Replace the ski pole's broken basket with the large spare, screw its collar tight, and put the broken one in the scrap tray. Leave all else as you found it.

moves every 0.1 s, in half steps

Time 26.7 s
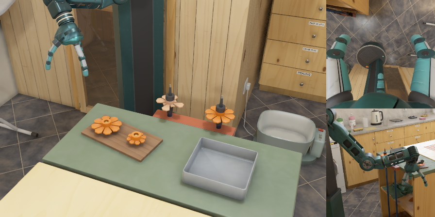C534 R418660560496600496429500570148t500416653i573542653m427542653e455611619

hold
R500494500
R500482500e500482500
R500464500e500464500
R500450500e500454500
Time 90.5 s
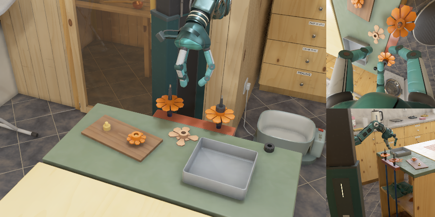C534 R523633484497594465561530573045t500469652i527515652m473515652e549607576

R562494458465484509500
R571496453467482510500
R584498447474480512500
R591502443485478513500
R593504436502478512500
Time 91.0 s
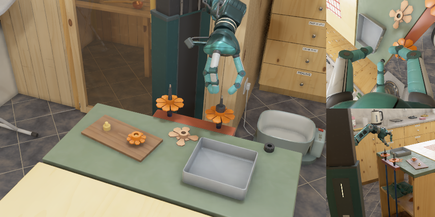C534 R543632471495584446544551574045t500469653i527515652m473515652e550607581

R589508435516480510500
R578508441528480508500
R568510450533482505500
R560510457534484502500
R557512460536484502500
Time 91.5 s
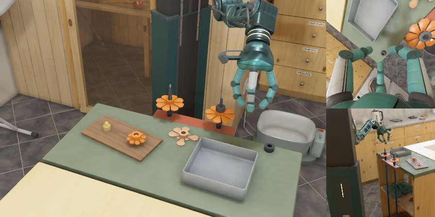C534 R561635458497595468529531591045t500469653i527515652m473515652e555604557

R555520460538484501500
R555530460535486500500
R551550461533486498500
R546568465530488497500
R531572478520492498500
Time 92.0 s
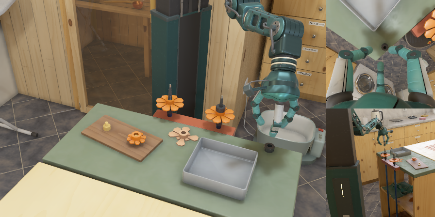C534 R574647449500600498517502598045t500469653i527515652m473515652e561593533

R516562491510496499500
R506544498502498499500
R500524500
R500512500
hold
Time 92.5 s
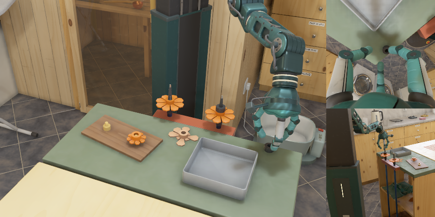C534 R576656448500600500516500599045t500469653i527515652m473515652e563589529

hold
hold
R502516520500498500500
R503530539
R502546535500498500500
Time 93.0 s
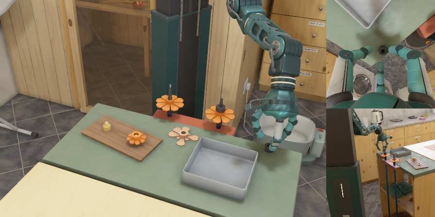C534 R576659452500600500515500599045t500469653i527515652m473515652e562592533

R501548516
R501538504
R501524498
R501512498
R498506501
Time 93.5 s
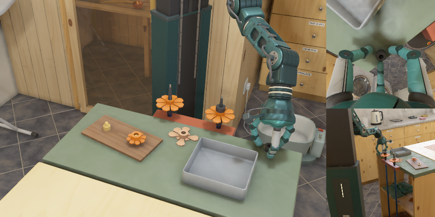C534 R576667454500600500515500599045t500469653i527515652m473515652e563592533

hold
hold
hold
hold
Rt500503500i498499500m502499500
Rt500505500i496498500m504498500
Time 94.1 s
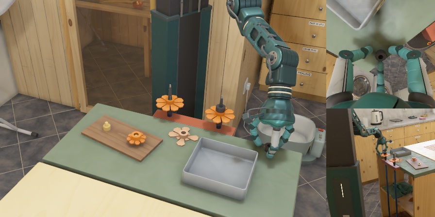C534 R576667454500600500515500599045t500470653i527515652m473515652e562592533

Rt500505500
Rt500505500i496498500m504498500
Rt500505500i496498500m504498500
Rt500505500i496498500m504498500
Rt500505500i496498500m504498500
